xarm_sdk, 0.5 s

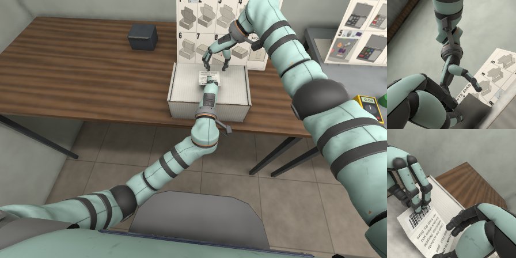R 601 -22 156, -7 -1 -100, -1 100 -1, 40, tips 13 13 105, 18 66 106, 4 66 106. L 532 -8 144, 88 5 -47, -47 5 -88, 0, tips 12 -34 103, 17 -42 105, 3 -42 105. Base. Head 6 54. Camera 130 7 568, 47 6 -88, 10 -100 -1
right.set_servo_cartesian([600.7, -22.4, 156.1, -179.7, -3.8, -179.5])
right.set_gripper_position(426)
right.move_thumb(12.7, 13.0, 104.9)
right.move_index(17.8, 66.0, 105.7)
right.move_middle(3.5, 66.0, 105.8)
left.set_servo_cartesian([531.5, -7.7, 144.5, -118.0, 3.7, -88.7])
left.set_gripper_position(0)
left.move_thumb(12.2, -33.6, 103.4)
left.move_index(16.8, -42.4, 104.9)
left.move_middle(3.3, -42.0, 104.7)
base.move(0.0, 0.0, 0.0)
head.move(5.6, 54.4)

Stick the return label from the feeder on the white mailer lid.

right.set_servo_cartesian([601.0, -4.7, 139.1, -179.7, -3.7, -179.5])
right.set_gripper_position(431)
right.move_thumb(12.7, 12.4, 104.2)
right.move_index(17.9, 65.9, 105.7)
right.move_middle(3.6, 66.1, 105.8)
left.set_servo_cartesian([530.2, -7.3, 135.3, -118.0, 3.8, -88.9])
left.move_thumb(11.7, -41.5, 100.4)
left.move_index(17.0, -36.1, 101.7)
left.move_middle(3.4, -37.6, 102.0)
base.move(0.1, 0.0, 0.0)
